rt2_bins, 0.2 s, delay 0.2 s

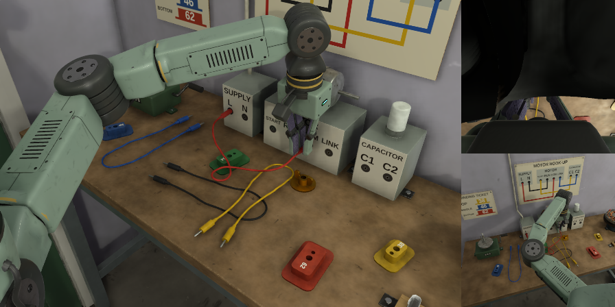R 804 118 65, 11 3 -99, 27 -96 0, 11. Base. Camera 332 -355 549, 42 67 -61, 83 -55 -3

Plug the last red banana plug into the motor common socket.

0 128 128 128 128 128 128 191 128 128 128
